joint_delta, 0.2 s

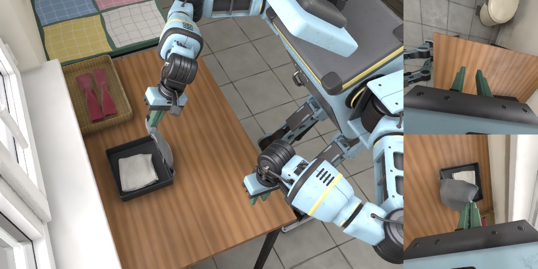R joints 125 18 -87 88 69 -85 -21, 620 -46 229, 47 1 -88, 88 2 47, 2. L joints 118 63 -88 128 86 -89 -24, 422 265 152, 9 -1 -100, 100 0 9, 25. Torso joints 380. Base. Camera 751 629 1148, -22 -52 -83, -92 39 0

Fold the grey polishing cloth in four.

R487486495452482526473498
